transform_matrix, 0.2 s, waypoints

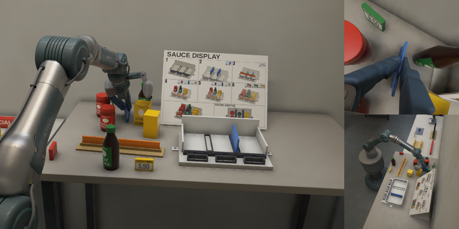R 629 -548 44, 37 -37 -85, -47 -87 17, 5. Base. Camera -615 10 581, 78 -49 -38, -51 -86 5
matrix: 0.804 -0.465 0.371 0.629 -0.335 -0.869 -0.365 -0.548 0.492 0.169 -0.854 0.044; gripper: 0.005
base: 0.000 0.000 0.000

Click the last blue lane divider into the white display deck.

matrix: 0.803 -0.466 0.372 0.629 -0.334 -0.869 -0.366 -0.548 0.494 0.169 -0.853 0.044; gripper: 0.000
